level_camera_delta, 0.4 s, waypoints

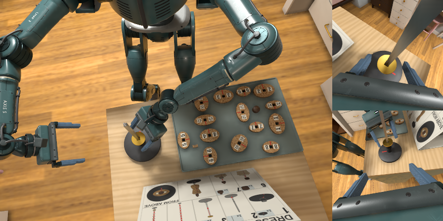R -355 715 147, 68 71 18, 25 0 -97, 110. L -171 797 179, -59 71 -39, -55 0 84, 83. Base. Camera 900, -8 94 33, 100 9 0

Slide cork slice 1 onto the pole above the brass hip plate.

L507494503500500500509
